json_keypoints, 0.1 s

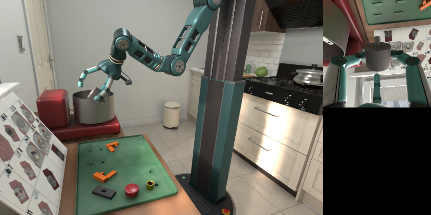R 593 -101 254, 61 -14 -78, 64 67 38, 71, tips 0 -38 152, 36 21 156, -45 26 153. Base. Camera 824 664 445, -58 -75 -31, -80 60 4
{"arm": {"points": [519.6, -83.5, 347.4, 564.1, -131.2, 236.9, 621.9, -70.0, 271.1], "thumb": [0.0, -37.8, 152.2], "index": [36.0, 20.8, 155.6], "middle": [-45.0, 26.0, 152.5]}, "base": [0.0, 0.0, 0.000]}

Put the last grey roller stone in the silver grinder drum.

{"arm": {"points": [524.6, -107.5, 365.7, 565.6, -156.5, 257.3, 603.3, -91.8, 268.8], "thumb": [0.0, -27.0, 149.3], "index": [23.9, 13.7, 152.9], "middle": [-45.1, 26.5, 152.5]}}
